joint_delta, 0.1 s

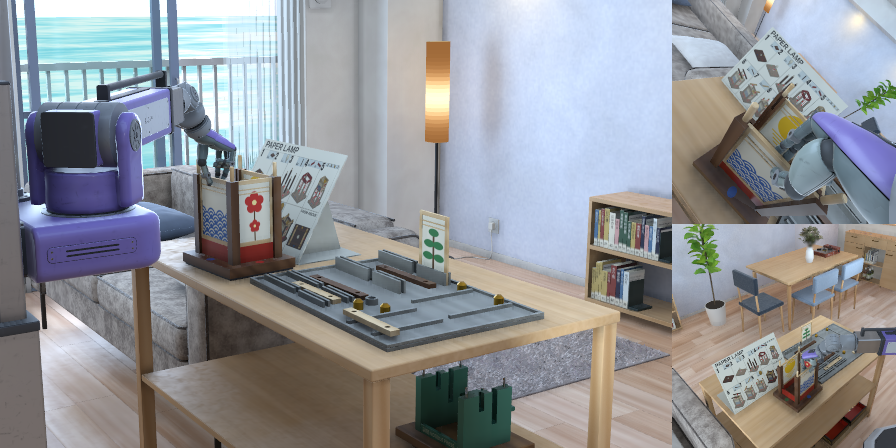R joints -49 91 85 -22 -60 39, 523 479 1008, 0 2 -100, 96 28 1, 17, tips 15 32 122, 24 64 123, 6 63 123, -8 31 76, -18 31 66. Torso joints 696. Base. Camera -508 -1671 1399, 53 82 -21, 84 -54 -1

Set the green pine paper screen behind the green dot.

R500500500500500500501t500500500i500500500m500500500r500500503l500502505 B500500500
